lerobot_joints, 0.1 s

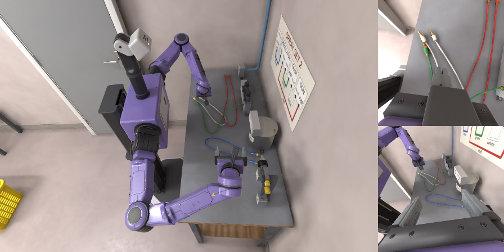R joints 149 97 43 111 122 86 -93, 436 -286 330, 16 89 -42, 99 -16 5, 94. L joints 116 57 53 137 40 119 -56, 349 277 127, 2 46 -89, 100 -5 0, 3. Torso joints 733. Base. Camera 340 -735 1080, -8 63 -77, 99 -2 -12
{"right_j1.pos": 148.9, "right_j2.pos": 97.0, "right_j3.pos": 43.0, "right_j4.pos": 111.1, "right_j5.pos": 121.5, "right_j6.pos": 85.7, "right_j7.pos": -93.4, "right_grip.pos": 100, "left_j1.pos": 115.5, "left_j2.pos": 57.3, "left_j3.pos": 53.0, "left_j4.pos": 137.0, "left_j5.pos": 40.2, "left_j6.pos": 118.7, "left_j7.pos": -56.2, "left_grip.pos": 4, "t1.pos": 732.8, "forward.pos": 0.0, "left.pos": 0.0, "turn_left.pos": 0.0}

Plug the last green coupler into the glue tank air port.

{"right_j1.pos": 148.9, "right_j2.pos": 97.0, "right_j3.pos": 43.0, "right_j4.pos": 111.1, "right_j5.pos": 121.6, "right_j6.pos": 85.6, "right_j7.pos": -93.3, "right_grip.pos": 100, "left_j1.pos": 114.3, "left_j2.pos": 58.5, "left_j3.pos": 52.2, "left_j4.pos": 137.1, "left_j5.pos": 39.5, "left_j6.pos": 118.7, "left_j7.pos": -53.5, "left_grip.pos": 16, "t1.pos": 732.8, "forward.pos": -0.1, "left.pos": 0.0, "turn_left.pos": 0.0}
